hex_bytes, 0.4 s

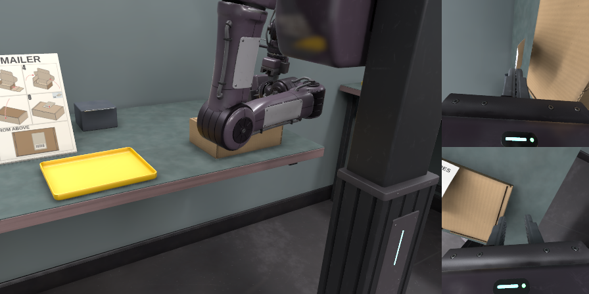R 179 300 1258, -9 99 5, 53 0 85, 32. L 66 289 1124, -55 31 77, 16 95 -27, 0. Base. Camera 447, 2 37 93, 100 -4 0

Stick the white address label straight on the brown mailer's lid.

803805804807806801B5888B8417757F97817E7FFF800800800
